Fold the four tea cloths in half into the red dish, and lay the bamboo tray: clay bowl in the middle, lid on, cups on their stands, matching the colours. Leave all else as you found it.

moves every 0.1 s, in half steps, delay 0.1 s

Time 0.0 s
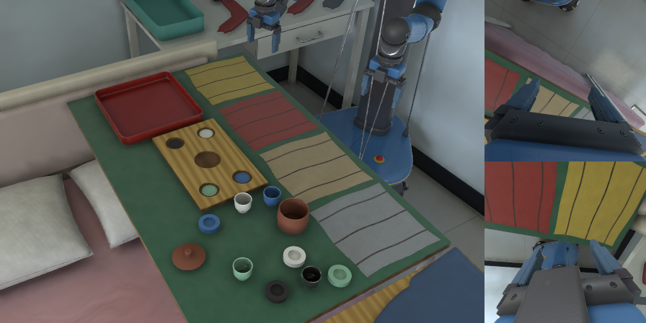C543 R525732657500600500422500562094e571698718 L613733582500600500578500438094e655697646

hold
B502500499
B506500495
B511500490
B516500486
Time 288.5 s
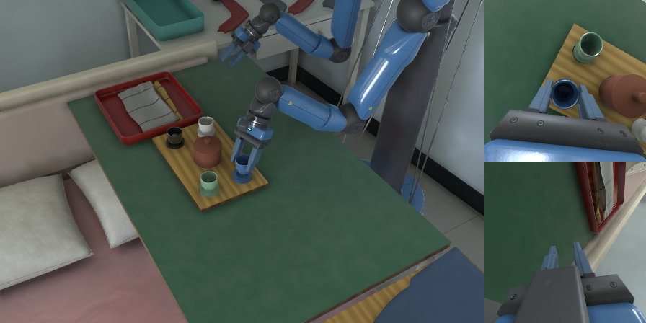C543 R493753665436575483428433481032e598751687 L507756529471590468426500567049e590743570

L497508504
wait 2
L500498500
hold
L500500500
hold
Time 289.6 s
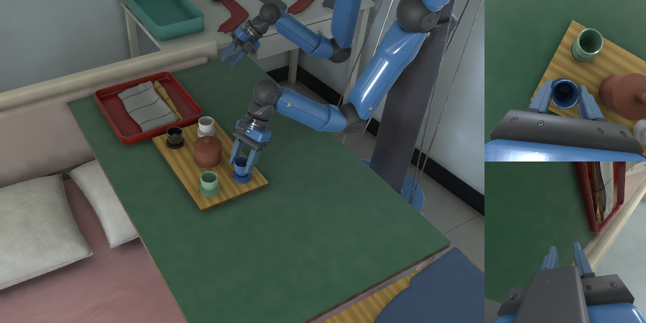C543 R493753665436575483428433481032e598751687 L506758530471590468426500568049e590743571

L500504500
L500504500
L500506500
L500506500
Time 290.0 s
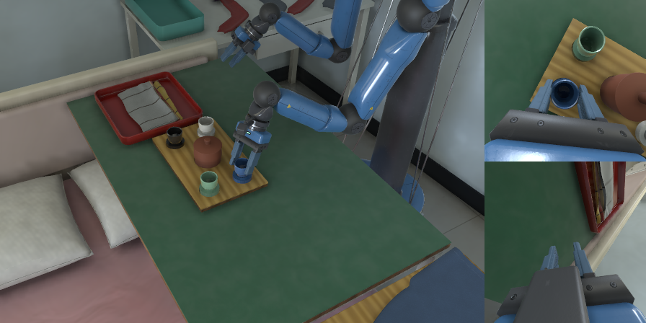C543 R493753665436575483428433481032e598751687 L506760530471590468426500568049e591743571

L500504500
L500504500
hold
hold
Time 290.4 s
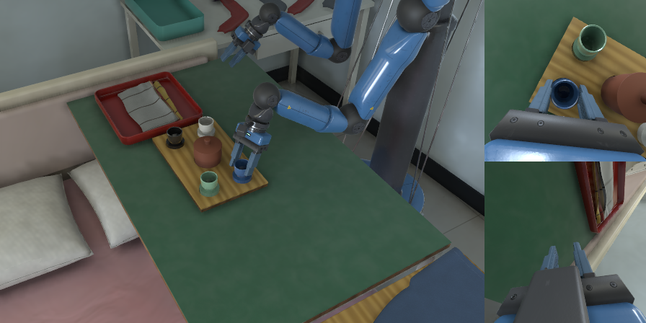C543 R493753665435574483428433481032e598751687 L506760530471590468426500568049e591744571

L500500500500500500519
hold
hold
L500498500
L500492500
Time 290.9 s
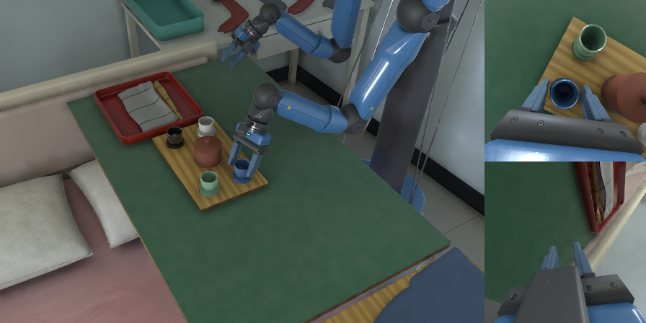C543 R493753665436575483428433481032e598751687 L506761530471590468426500568068e591744571

L500486500
L500482500
L500480500
L502478500
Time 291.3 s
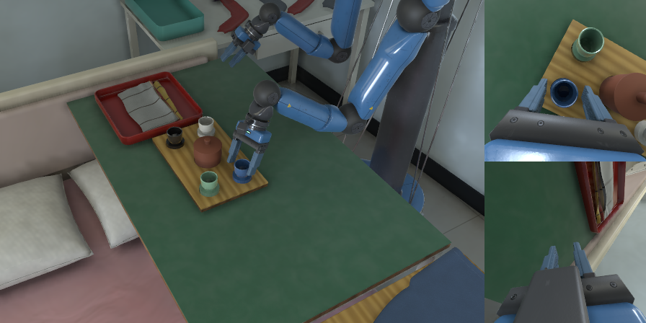C543 R493753665436575483428433481032e598751687 L506758530470590468426500568068e590743571

L502478500
L500478500
L500476500500500500503
L502476498498498502500
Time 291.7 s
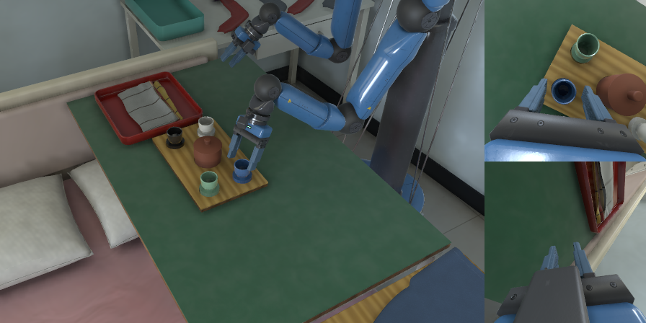C543 R493753665435575483428433481032e598751687 L506753530470590468426500568068e588742570

L505476497495498503507
L513476494495498505500
L522476491493496505505
L530476489493496505500
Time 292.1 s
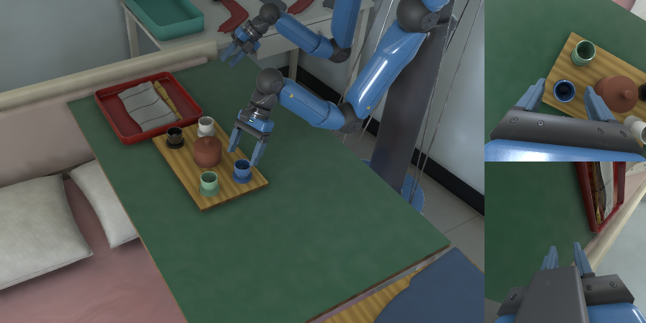C543 R493753665436575483428433481032e598751687 L508748529469588465425500567075e588742570

L534476487493496507504
L539480486493496507500
L539482484493496505500
L537486484493496505500
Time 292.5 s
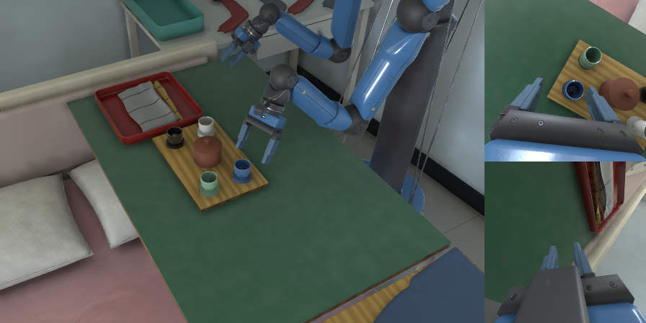C543 R493753665436575483428433481032e598751687 L515743527465584459423500564084e593744571

L535488485493496505504
L535490483493496503500
L537490482495498503500
L537490484495498503500
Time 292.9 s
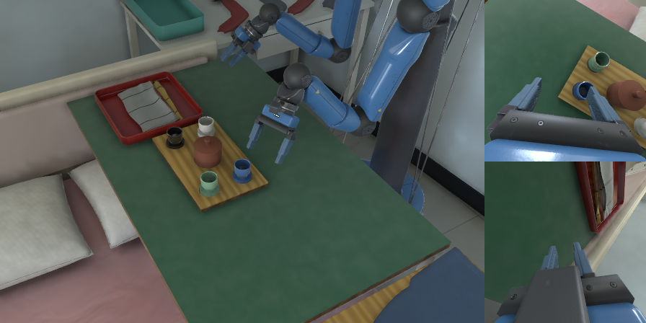C543 R493753665436575483428433481032e598751687 L523740523464581454422500562088e599747572

L537492484495496503503
L535494481495496503500
L535494483495496503500
L533494483495498503500
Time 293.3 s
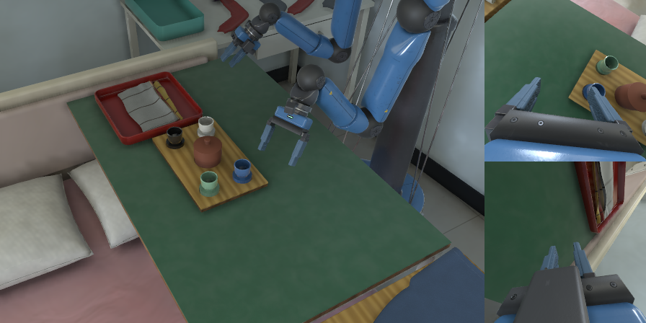C543 R493753665436575483428433481032e598751687 L531738519462578451420500560091e605748573

L531496483495498503500
L529496484495498503500
L528498486496498501503
L524498490496498501500
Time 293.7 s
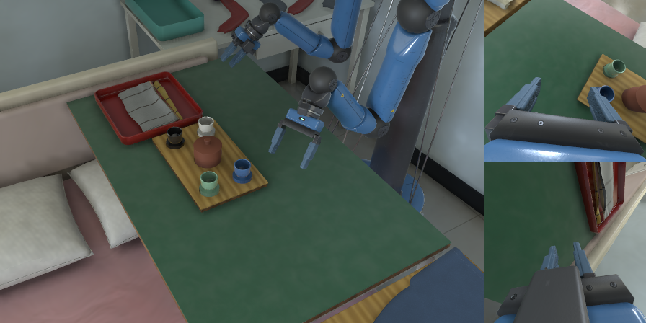C543 R493753665436575483428433481032e598751687 L538737515461576447419500559091e610749574

L518498491498498502500
L511500494
hold
hold
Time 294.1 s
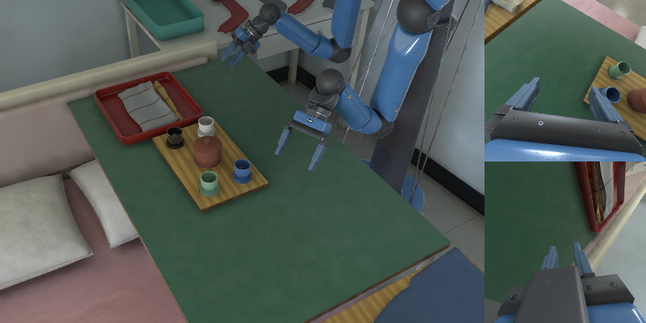C543 R493753665435575483428433481032e598751687 L542737513461574446419500558094e613750575

hold
hold
hold
hold
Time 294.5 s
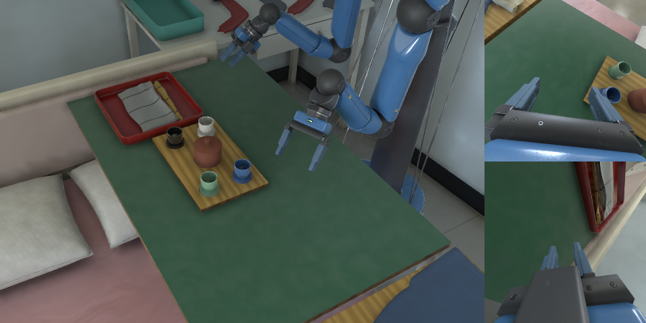C543 R493753665436575483428433481032e598751687 L542737513461574446419500558094e613750575

hold
hold
hold
hold
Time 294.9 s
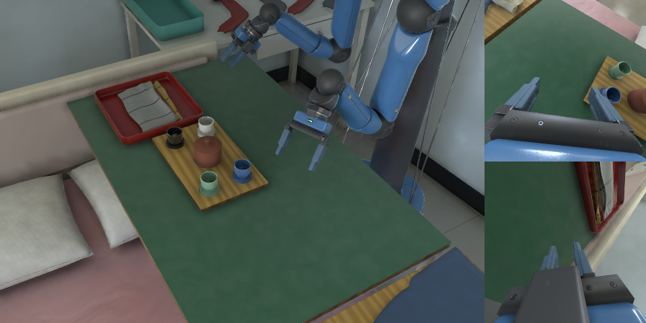C543 R493753665436575483428433481032e598751687 L542737513461574446419500558094e613750575

done
